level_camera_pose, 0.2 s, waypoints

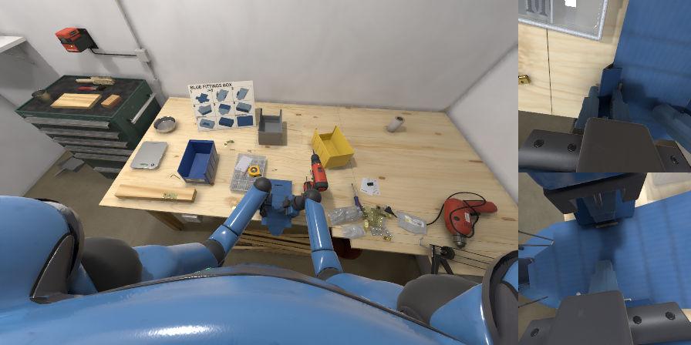R 107 855 330, -52 85 6, 10 0 99, 0. L 15 848 351, 0 100 0, 99 0 -11, 20. Base. Camera 1685, 0 83 56, 100 0 0
R527714332448585506510500599000 L504712338500600500599500489020 B500500500

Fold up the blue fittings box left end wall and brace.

R527715333448585506510500599000 L505712338500600500599500489015
